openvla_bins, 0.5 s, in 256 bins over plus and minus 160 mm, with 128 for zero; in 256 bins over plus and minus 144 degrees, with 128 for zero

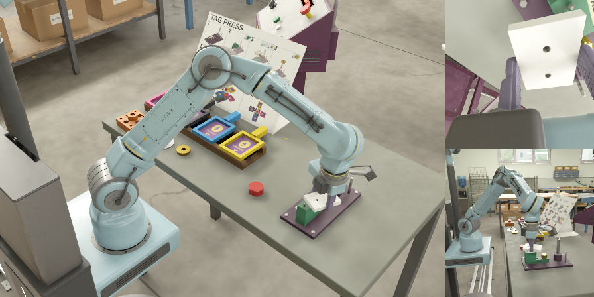R 260 136 1178, 0 79 62, -39 -57 73, 52. Base. Camera 952, 0 -79 -62

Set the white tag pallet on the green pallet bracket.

114 124 152 128 114 117 154 128 128 128
